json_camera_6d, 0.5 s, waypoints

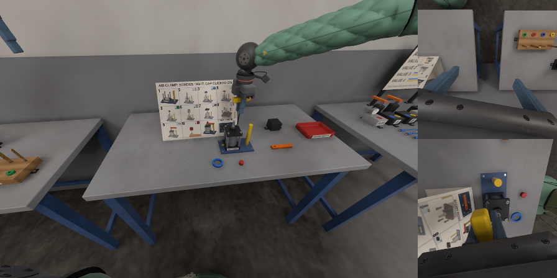R 140 -133 629, 0 76 65, 30 62 -73, 17. L -598 -258 392, 0 76 65, -99 -7 8, 110. Base. Camera 508, 0 -76 -65
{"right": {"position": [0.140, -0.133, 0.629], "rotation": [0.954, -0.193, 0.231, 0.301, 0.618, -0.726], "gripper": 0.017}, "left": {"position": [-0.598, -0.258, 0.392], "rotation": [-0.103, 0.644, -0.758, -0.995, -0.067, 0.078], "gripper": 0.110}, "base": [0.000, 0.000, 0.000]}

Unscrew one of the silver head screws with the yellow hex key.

{"right": {"position": [0.140, -0.127, 0.635], "rotation": [0.999, -0.033, 0.039, 0.051, 0.647, -0.761], "gripper": 0.000}, "left": {"position": [-0.598, -0.258, 0.392], "rotation": [-0.103, 0.645, -0.758, -0.995, -0.068, 0.077], "gripper": 0.110}, "base": [0.000, 0.000, 0.000]}
